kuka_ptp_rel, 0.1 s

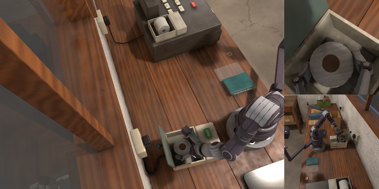R joints -60 36 12 120 38 8 57, 207 200 80, 55 0 -84, 0 -100 0, 66. Camera 173 380 878, 31 -35 -89, -88 -46 -12

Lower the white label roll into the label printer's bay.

PTP_REL {A1 0.03, A2 0.08, A3 -0.01, A4 -0.01, A5 -0.02, A6 -0.08, A7 0.00}
GRIP(61.7)
